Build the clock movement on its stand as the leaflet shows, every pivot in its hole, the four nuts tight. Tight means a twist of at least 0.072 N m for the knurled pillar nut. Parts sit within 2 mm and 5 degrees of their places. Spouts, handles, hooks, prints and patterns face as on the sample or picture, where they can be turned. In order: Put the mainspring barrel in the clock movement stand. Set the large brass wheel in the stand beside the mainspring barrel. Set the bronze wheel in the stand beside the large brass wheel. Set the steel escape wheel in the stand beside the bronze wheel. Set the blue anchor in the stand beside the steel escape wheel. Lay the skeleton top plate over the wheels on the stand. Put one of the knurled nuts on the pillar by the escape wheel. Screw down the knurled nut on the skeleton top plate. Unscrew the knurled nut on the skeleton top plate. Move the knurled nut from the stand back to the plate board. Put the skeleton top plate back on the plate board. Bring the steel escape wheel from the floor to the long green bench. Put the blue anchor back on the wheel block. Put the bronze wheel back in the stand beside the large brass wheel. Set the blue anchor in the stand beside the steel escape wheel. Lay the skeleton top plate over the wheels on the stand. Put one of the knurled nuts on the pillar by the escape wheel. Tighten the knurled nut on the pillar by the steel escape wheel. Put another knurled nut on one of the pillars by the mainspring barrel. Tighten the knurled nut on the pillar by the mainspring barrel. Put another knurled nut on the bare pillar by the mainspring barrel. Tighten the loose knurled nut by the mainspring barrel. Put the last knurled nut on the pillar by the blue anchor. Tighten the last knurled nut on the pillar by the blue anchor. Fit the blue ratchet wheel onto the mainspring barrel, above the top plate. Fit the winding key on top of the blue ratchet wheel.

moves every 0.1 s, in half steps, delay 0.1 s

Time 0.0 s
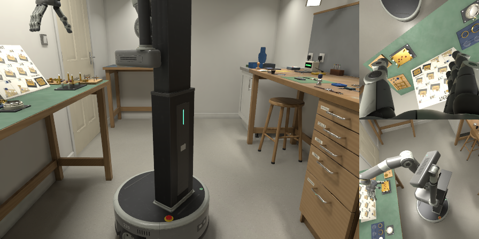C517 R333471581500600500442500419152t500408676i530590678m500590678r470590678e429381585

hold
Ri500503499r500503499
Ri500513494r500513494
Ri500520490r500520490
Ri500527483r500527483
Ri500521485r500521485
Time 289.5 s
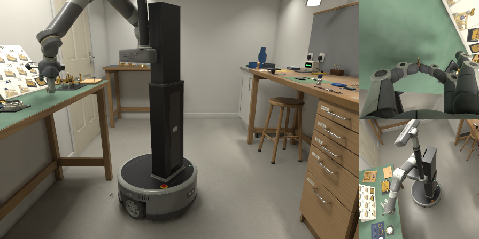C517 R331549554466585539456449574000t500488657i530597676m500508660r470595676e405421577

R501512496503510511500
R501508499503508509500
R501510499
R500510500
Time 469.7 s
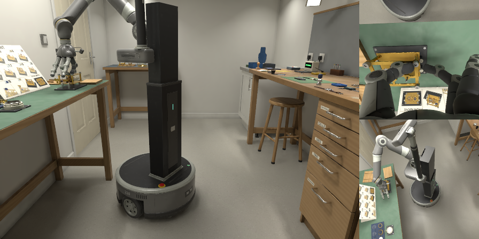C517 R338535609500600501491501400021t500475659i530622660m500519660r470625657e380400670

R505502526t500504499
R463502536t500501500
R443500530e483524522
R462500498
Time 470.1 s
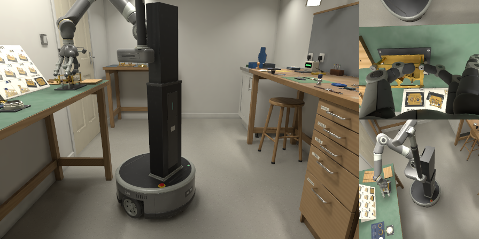C517 R333535614500600500492500400020t500478658i530622660m500522661r470625657e379402674

R498502469
R537498461
R558498474
R544500502t500502499
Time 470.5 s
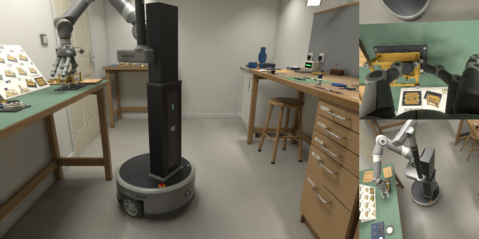C517 R338535609500600501491501400021t500475659i530622660m500519660r470625657e380401670

R507502527t500504499
R464500538t500502499
R442500529
R462500498
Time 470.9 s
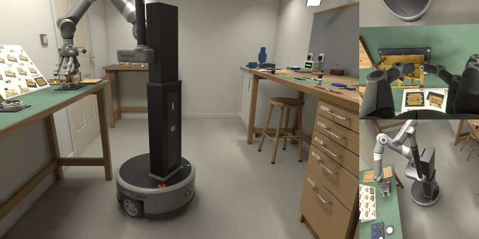C517 R333535614500600500492500400020t500478658i530622660m500522661r470625657e379402673

R498502469
R537500461
R558500474e514484489
R542500501t500502499
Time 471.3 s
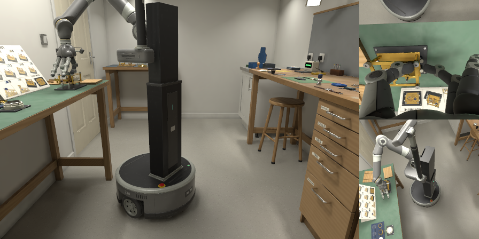C517 R338535609500600501491501400020t500475659i530622660m500519660r470625657e380401670

R505502526
R464500538
R443500530
R462500498
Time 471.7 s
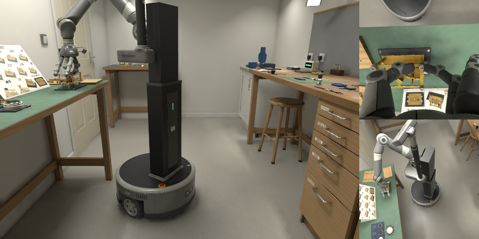C517 R333535614500600500491500400020t500478658i530622660m500522661r470625657e379402674

R496502467
R537500461
R558498474
R544500502
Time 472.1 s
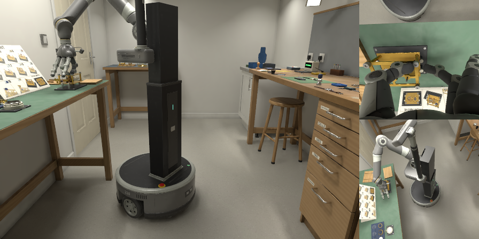C517 R338535609500600501491501400021t500475659i530622660m500519660r470625657e380401670

R507502527
R464500538
R442500529e483522522
R460502497e479520504
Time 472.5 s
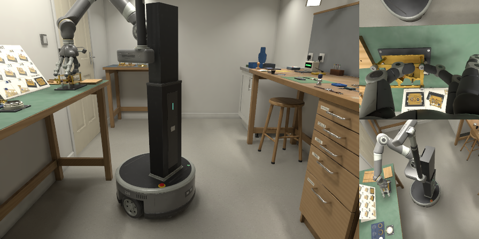C517 R333535614500600500492500400020t500478658i530622660m500522661r470625657e380402674

R496502467e485508484
R537498461
R558498474
R549502502
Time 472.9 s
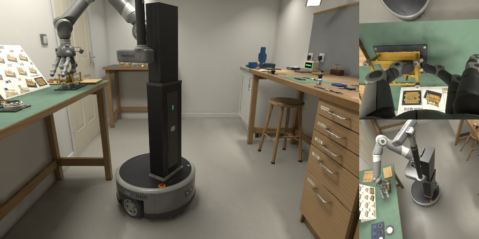C517 R337535609500600501491501400021t500475659i530622660m500519660r470625657e379401670

R509502527t500504499
R464502538
R442500529t500501500
R460500497
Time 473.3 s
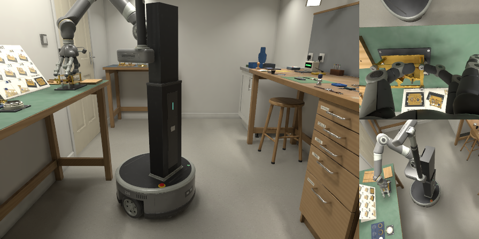C517 R333535614500600500492500400020t500479658i530622660m500522661r470625657e379402673

R496502467
R537500461
R558498474
R547500502e517486506
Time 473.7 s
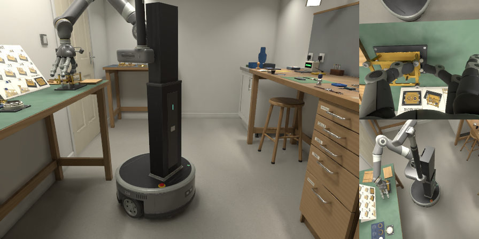C517 R338535609500600501491501400021t500475659i530622660m500519660r470625657e380400670

R507502527e511498523
R464502538e498510527
R443500530
R460500502
